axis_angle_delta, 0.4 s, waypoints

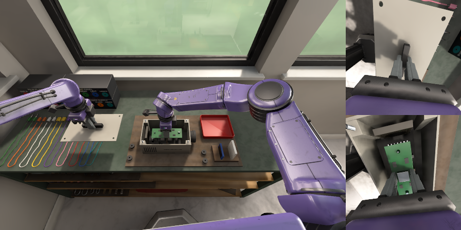R 514 -16 104, 0 0 -100, 100 -10 0, 36. L 537 319 180, 0 0 -100, 100 -9 0, 13. Base. Head -6 52. Camera 126 -7 727, 62 -6 -78, -10 -100 0

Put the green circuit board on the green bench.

right position: 0.0 -0.1 0.7; rotation: -0.24 0.94 0.24 0.2; gripper: 2.1
left position: 0.0 0.0 0.1; rotation: 0.96 -0.22 0.15 0.3; gripper: 0.7
head: 0.5 0.0
